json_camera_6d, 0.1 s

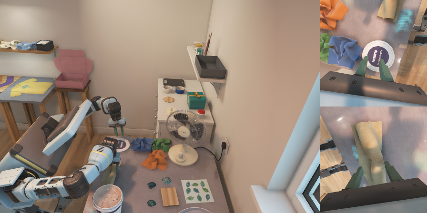R -304 391 1414, -9 85 52, 100 9 2, 62. L -283 196 1601, 10 91 39, -99 8 9, 32. Base. Camera 1129, 6 -85 -52
{"right": {"position": [-0.304, 0.391, 1.414], "rotation": [0.031, -0.519, 0.854, 0.995, 0.093, 0.020], "gripper": 0.062}, "left": {"position": [-0.283, 0.196, 1.601], "rotation": [-0.053, 0.397, -0.916, -0.993, 0.075, 0.090], "gripper": 0.032}, "base": [0.000, 0.000, 0.000]}

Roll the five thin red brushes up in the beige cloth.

{"right": {"position": [-0.299, 0.400, 1.419], "rotation": [0.032, -0.518, 0.855, 0.994, 0.105, 0.027], "gripper": 0.062}, "left": {"position": [-0.283, 0.196, 1.601], "rotation": [-0.053, 0.397, -0.916, -0.993, 0.075, 0.090], "gripper": 0.032}, "base": [0.000, 0.000, 0.000]}
